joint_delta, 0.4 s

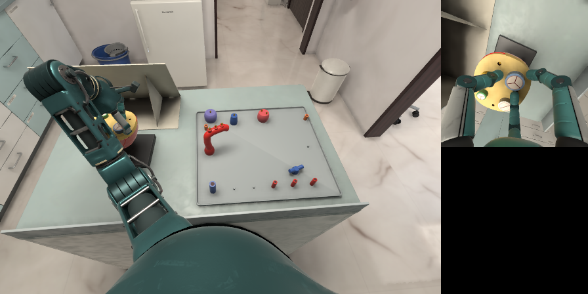R joints -37 50 93 -33 -107 -152, 546 263 1032, 9 -1 -100, -97 21 -9, 47, tips 0 -32 152, 28 16 152, -27 16 152. Torso joints 622. Base. Head -5 54. Camera 102 -6 1506, 58 -5 -81, -9 -100 0

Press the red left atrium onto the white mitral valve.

R500534501492475479509t500495500i504502500m495503500 B500500500 E501500
